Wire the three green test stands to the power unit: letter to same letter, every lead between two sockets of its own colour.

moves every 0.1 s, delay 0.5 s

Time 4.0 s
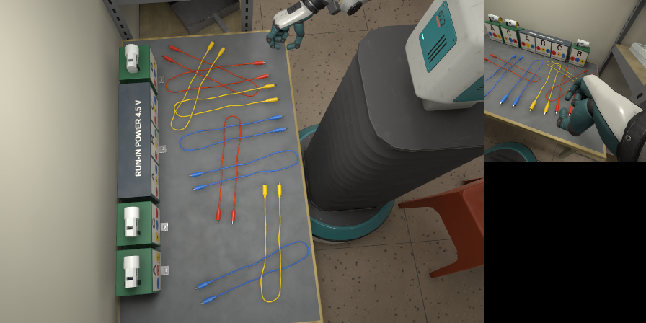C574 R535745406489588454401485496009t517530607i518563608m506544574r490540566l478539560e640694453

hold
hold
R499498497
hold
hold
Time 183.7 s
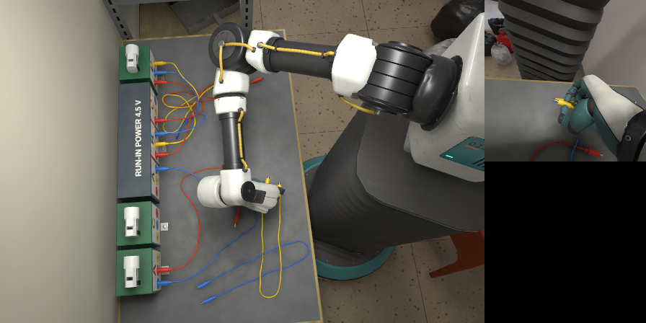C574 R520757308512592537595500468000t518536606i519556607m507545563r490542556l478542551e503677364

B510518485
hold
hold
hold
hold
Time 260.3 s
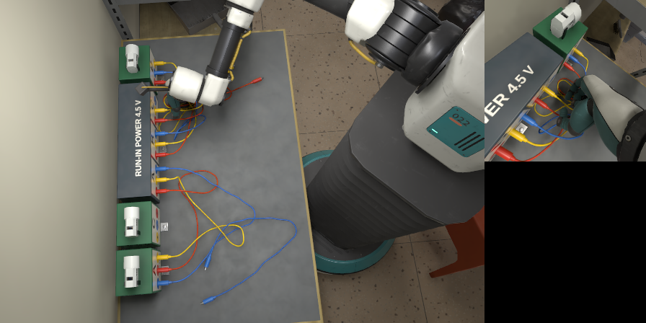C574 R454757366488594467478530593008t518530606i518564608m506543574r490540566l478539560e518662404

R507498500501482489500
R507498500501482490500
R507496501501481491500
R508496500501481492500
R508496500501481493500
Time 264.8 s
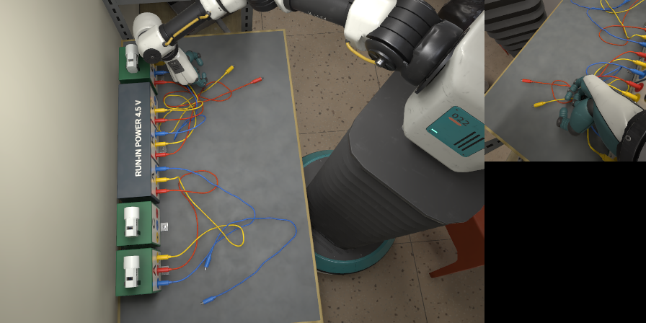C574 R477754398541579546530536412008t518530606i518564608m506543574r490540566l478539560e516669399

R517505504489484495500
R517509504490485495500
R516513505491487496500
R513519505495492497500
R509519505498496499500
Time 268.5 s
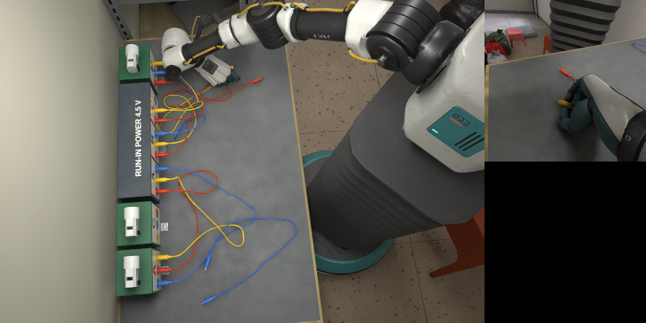C574 R495775408532588535574500433005t518532606i518562608m506543574r490540566l478539560e523690390

Rt501515490i503485490m500500497r500500497l501500498
Rt503524484i506477483m500500497l501500497
R502492499i505478484m500500497r500500497
R502483499t503524484m500500497r500500497l501500497
R501471500t503523484i505478484m500500497r500500497
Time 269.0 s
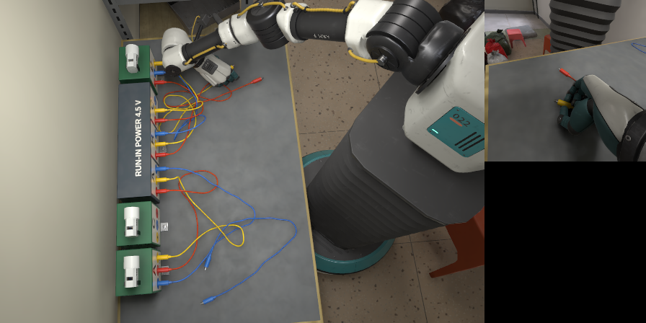C574 R495776408532588535574500433001t518535606i518558607m506543574r490540566l478539559e523690390

R500463499t503521486i505480486m500500497r500500497l500501498
R498459499500500499500m500500497r500500497l500500498
R496460498t503523484i505478483m500500497l500500498
R495465498500500498500t503524483i505477482m500500497r500501498l500501498
R496473499t503523484i505478483m500501498
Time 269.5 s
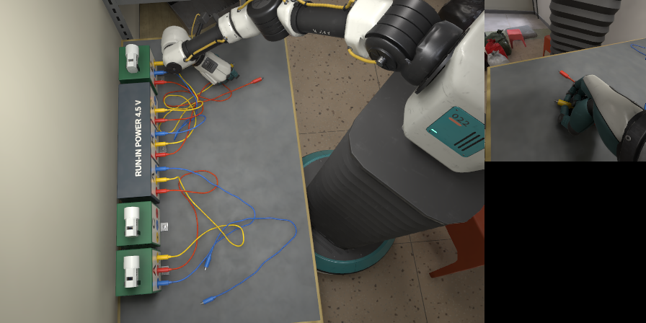C574 R495771408531588535574500433000t518536606i519557607m506543569r490540561l479539555e523684397

R498484499500501499500t503521486i505480485m500501498r499501499l500501499
R500492499t502517489i504483488m500501498r499501498l500501498
R502496499t501513493i503487492m500501498
Rt501510494i502489493r500501499l500501499
Rr500502500
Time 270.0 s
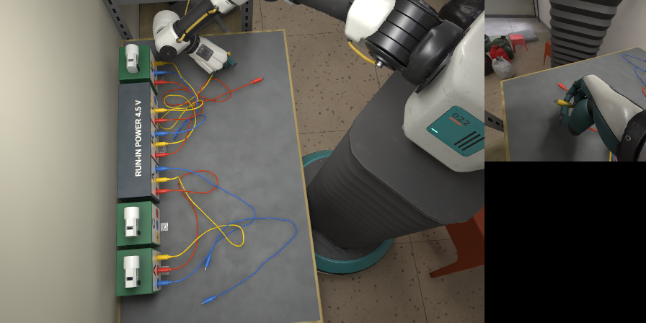C574 R492754408533588535575499433000t518536606i519557608m506544564r491541557l479540552e517664403

B501501503
B503507514
B507515532
B511524549
B514529559
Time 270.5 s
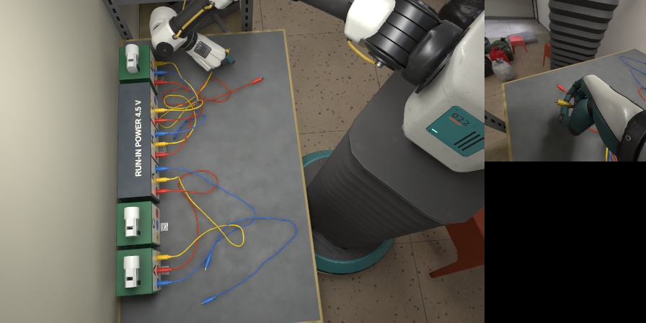C574 R492753408534587535574498433000t518536606i519556607m506545562r490542556l478542550e517662403

B515531562
B514529559
B511523548
B506514531
hold
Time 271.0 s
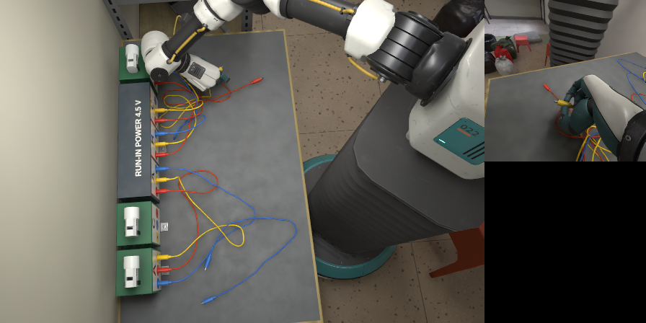C574 R486753389530588538581498441000t518536606i519556607m506545562r490543556l478542550e512662389

hold
hold
hold
hold
hold
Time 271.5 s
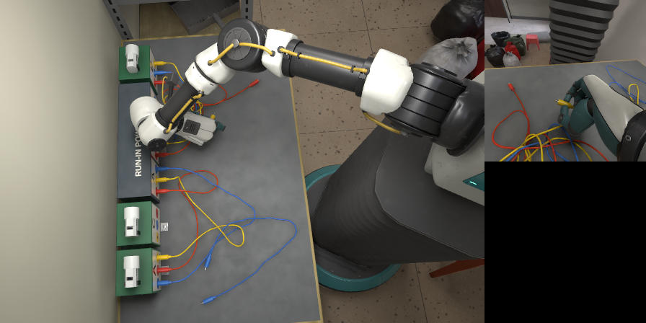C574 R483752354523587543589499455000t518536606i519556607m506545562r490543556l478542550e508663357

hold
hold
hold
hold
hold
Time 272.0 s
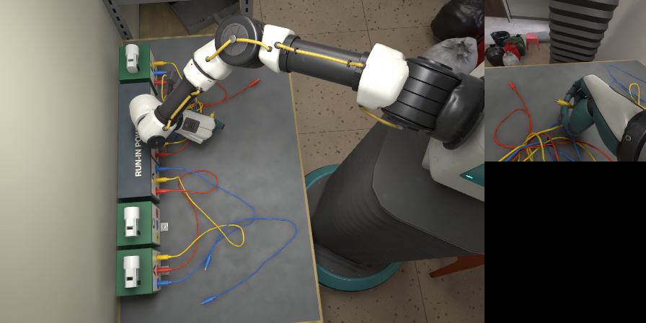C574 R482753355523587543589499455000t518536606i519556607m506545562r490543556l478542550e507662357

R501497497502503501500
R499497495503506502500
R498498493505509503500
R497499492507511504500
R495500491509514505500
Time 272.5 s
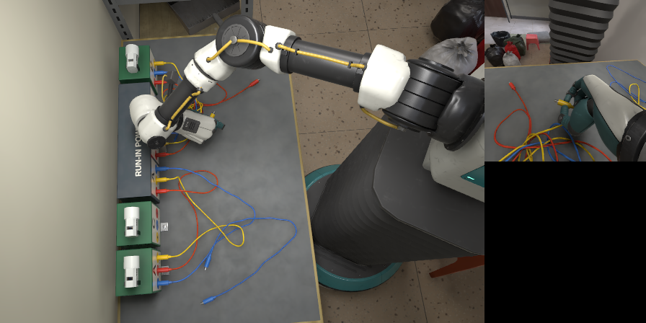C574 R482753356523588543589498455000t518536606i519556607m506545562r490543556l478542550e507662357

R493499490510517505500
R493499489510518505500
R494499488510517505500
R495499486510517505500
R496499486510518505500
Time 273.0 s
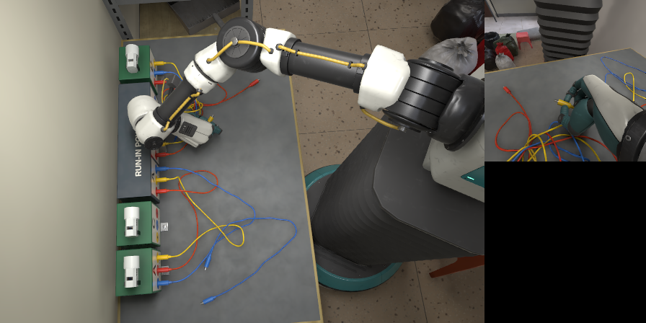C574 R480753353526584547581508441000t518536606i519556607m506545562r490543556l478542550e508665357

R497498485510518505500
R497498485510517504500
R497498484510517504500
R497498485510518504500
R497497485510518504500
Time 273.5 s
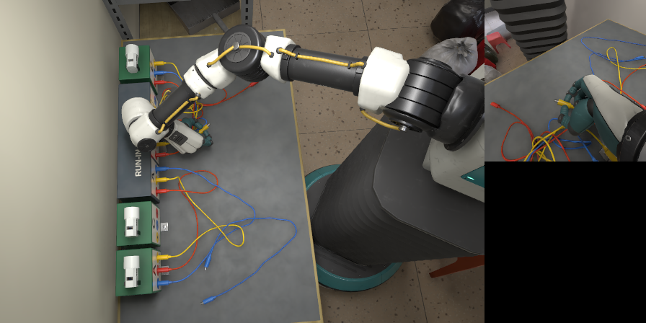C574 R477754347535578552558526422000t518536606i519556607m506545562r490543556l478542550e508669355

R498497486510518504500
R500498487510518504500
R500497488511517504500
R500498487511518503500
R500498487511518503500
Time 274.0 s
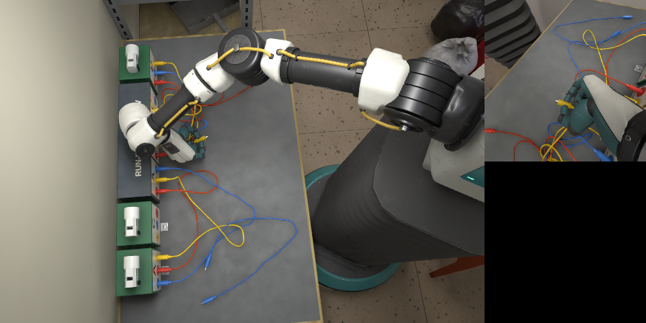C574 R475754341546572553533541415000t518536606i519556607m506545562r490543556l478542550e508669354

R502498488511517503500
R503497489512517503500
R503497490512517502500
R503497490512517501500
R504497487512517501500
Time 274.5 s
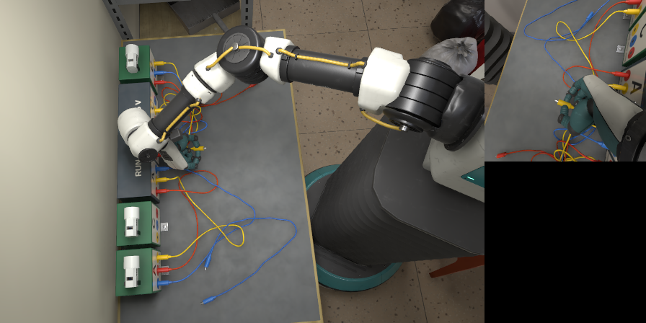C574 R474754334558565549504558419000t518536606i519556607m506545562r490543556l478542550e507668354

R504498484511517501500
R504498480510518502500
R504498475509519503500
R504498473508520503500
R504498471506520503500
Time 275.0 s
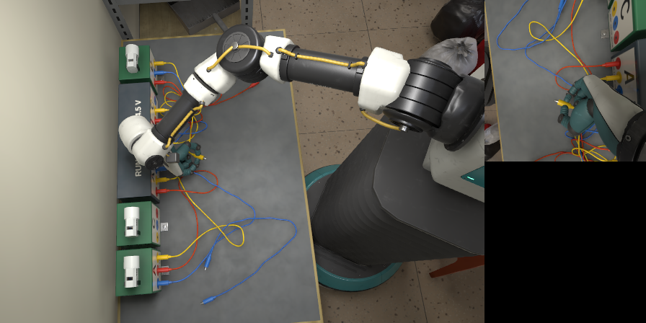C574 R475753328571556542478574437000t518536606i519556607m506545562r490543556l478542550e507668354

R504497470505520504500
R504496470505520505500
R503496470504520505500
R501496470504520506500
R498496469503520507500
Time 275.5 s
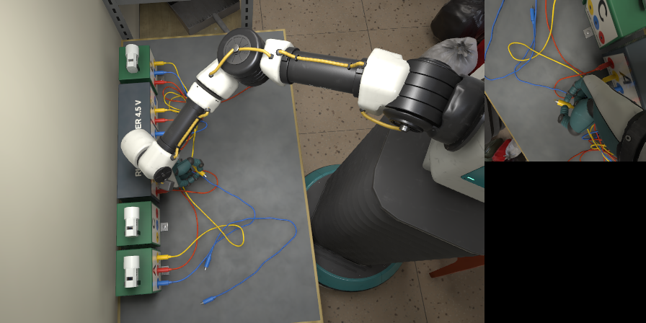C574 R476753316580554525458581459000t518536606i519556607m506545562r490543556l478542550e508669353

R497495470503520507500
R496496473502520508500
R496497477502519509500
R496499482502519510500
R497500485502518510500
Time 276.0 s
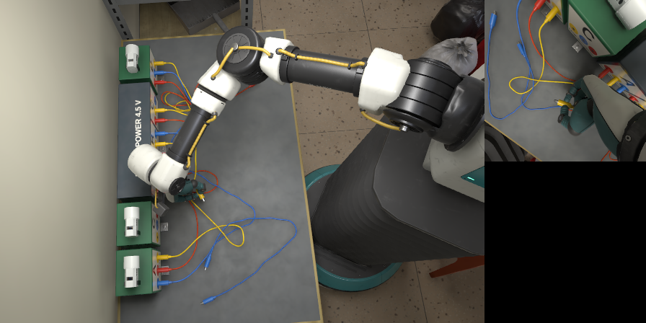C574 R476752300579561502440578483000t518536606i519556607m506545562r490543556l478542550e507668354

R497500487502518511500
R497500488502518511500
R498499490502519511500
R499499492501519511500
R499498492502519511500
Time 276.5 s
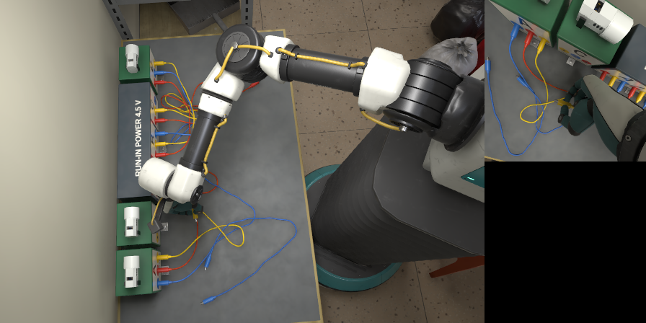C574 R473753288566572480427568507000t518536606i519556607m506545562r490543556l478542550e507666355

R498498492502518511500
R498498492502518511500t502512493i503488493m500500501
R498499493503518511500t502515491i503486491
R499499493503518510500t503517489i504484489
R499499493503518510500t503520487i504482487
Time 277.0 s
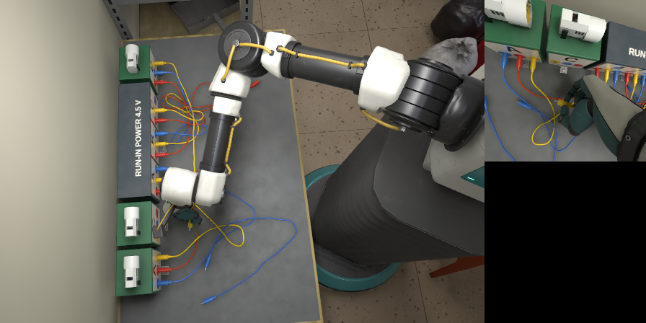C574 R470753283542584466422553533000t518536606i519556607m506545562r490543556l478542550e509668357

R498499493504518510500t503522485i505480485
R497500494504519509500t503524483i505478483
R497500494505519509500
R497500495505519509500
R497500495505518509500
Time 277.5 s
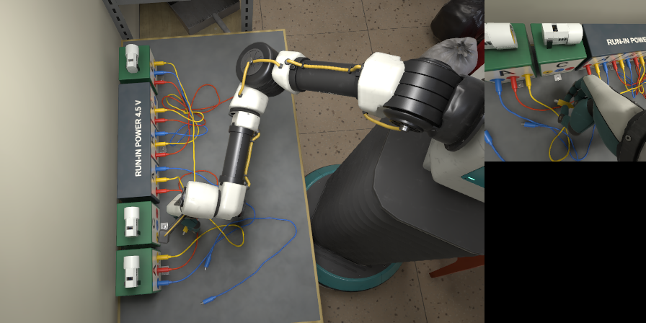C574 R468753279515591460428537559000t518536605i519556607m506545562r490543556l478542550e519689354

R495500497506519508500
R495501497506519507500
R494502496506519507500
R494504496506519506500
R493505495507519505500
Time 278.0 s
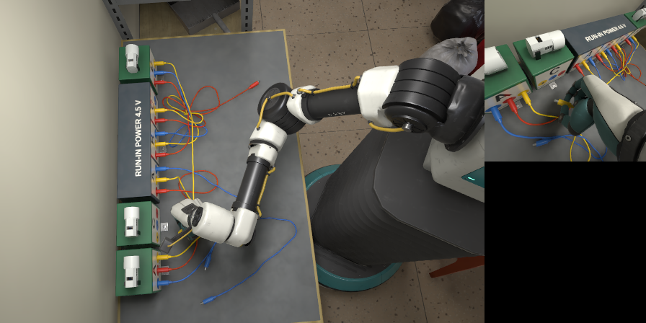C574 R465754277491594466445524580000t518536605i519557607m506545562r490543556l478542550e529705342

R492507495507519504500
R491508495506518504500
R490513496505515503500
R489518497504510502500
R491519498502505501500
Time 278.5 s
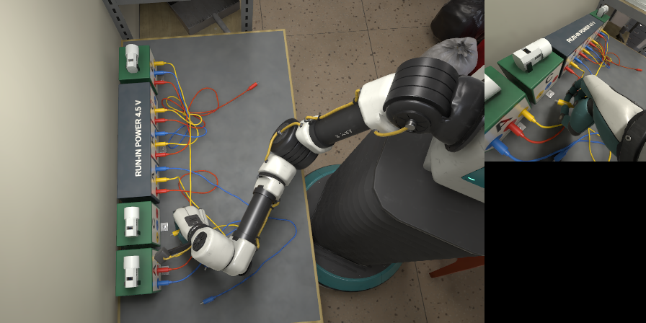C574 R461755276470594484475509596000t518537605i519557607m506545562r490543556l478542550e536714318

R494515500
hold
R500501501
Rt504521485i505479484
Rt504521486i505479485
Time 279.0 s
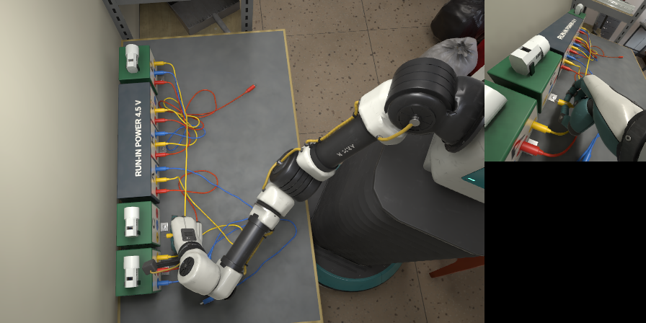C574 R456762275464593498496500600000t518537606i519557607m506545562r490543556l478542550e535712304

hold
Rt503522484i505478483
Rt503523484
Rt504523483i506477482
Rt503521486i505479485
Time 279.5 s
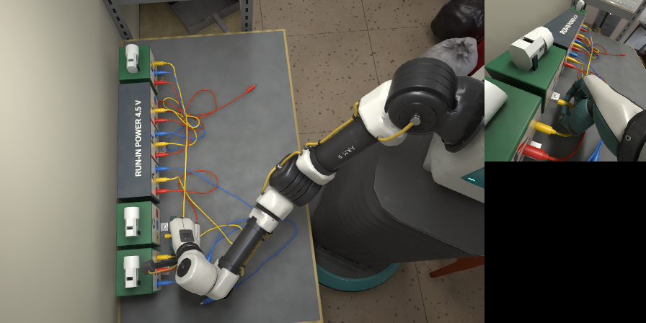C574 R455765275464593498496500600000t518536606i519557607m506545562r490543556l478542550e535711301

Rt503517489i504482488m500500499r500501499
Rt502513492i503486491m500501498r500501498l500501499
Rt502513493i503487492m500500499r500500499
Rt501510494i502489493
Rm500500501l500499501
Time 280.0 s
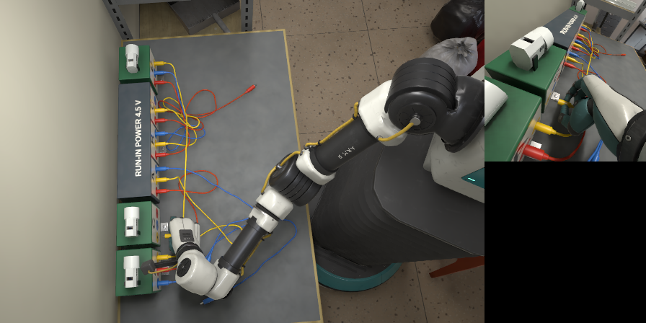C574 R455765275464593498496500600000t518537605i519557607m506545562r490543556l478542550e535711301

Rm500500501r500500501
R498499499i502489494
R494500499500499501500
R493499499500499502500
R495499500
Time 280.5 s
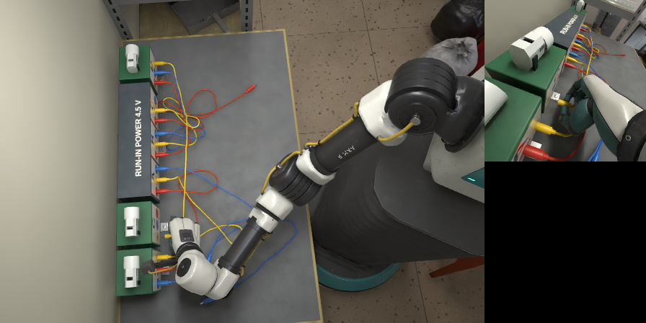C574 R455765275464593498496500600000t518536606i519556607m506545561r490544555l478542550e535711301

R496498500
R497498500
R496497499
R496497498t503512494i503488493l501500500
Rt503515492i503486491
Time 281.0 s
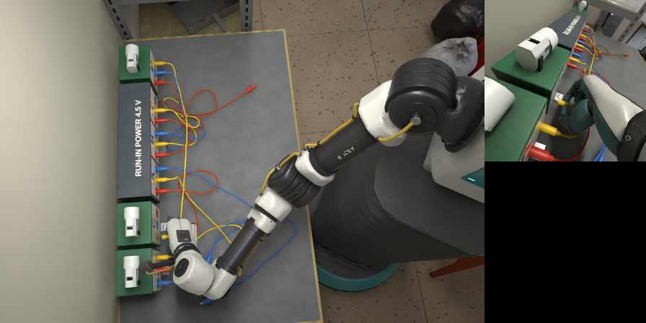C574 R452766275462593498495500600000t518536606i519556607m506545562r490544556l477542550e534710299

Rt504517490i504483489
Rt504519488i504481487
Rt504522486i505479485
Rt504524484i505478483
R498498498
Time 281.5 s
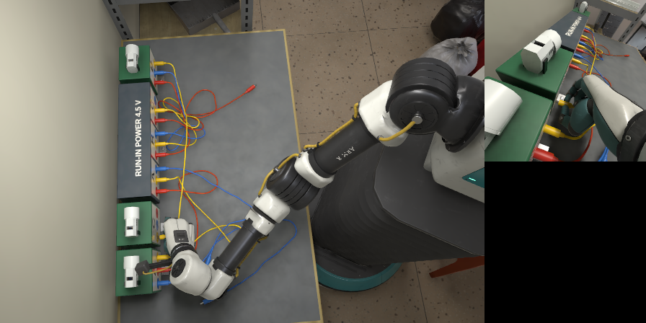C574 R451766275463593498495500600000t517536605i519557607m506545562r490544556l478542550e533709298

R496498497
R494498496
R493497495
R492496494
R491497494
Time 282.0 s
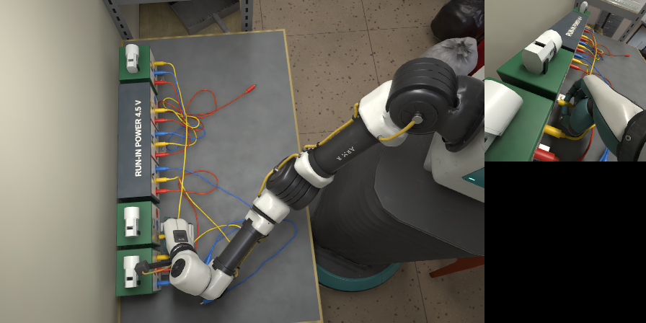C574 R450766275462593498495500600000t517537605i519557607m506545562r490544556l478542550e533709298

R491497493t505522484i506476482
R490496492
R489496492
R489496492
R493496494
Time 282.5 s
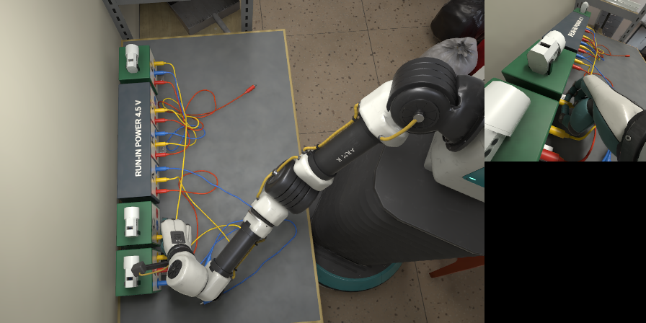C574 R449766274463593499496500600000t517538605i518558608m506545562r490544556l478542550e532707296

R500496499
R504496501
R504497501
Rt504522484i506476482
hold
